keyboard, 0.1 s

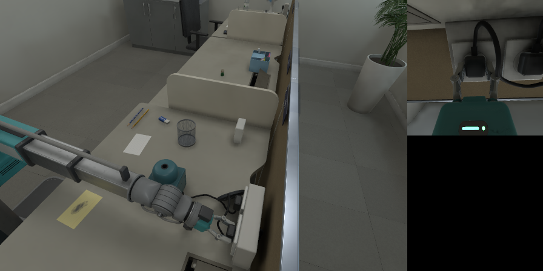R 88 617 283, 89 35 -29, 31 0 95, 35. Camera 697, 2 67 75, 100 -3 0

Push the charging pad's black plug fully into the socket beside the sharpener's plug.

> z17
